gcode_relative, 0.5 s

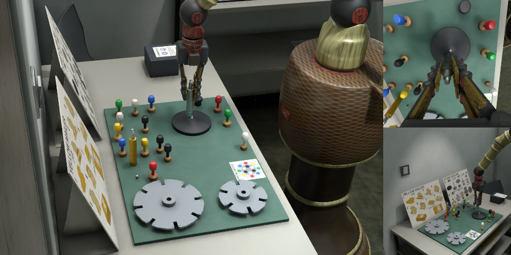R 547 -12 143, 0 1 -100, -99 16 0, 21. Base. Camera 1054 1434 1146, -27 -76 -60, -95 31 4

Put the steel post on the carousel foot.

G91 G1 X-9.8 Y-8.8 Z-4.0 A0.1 B0.3 C3.8 S14.7
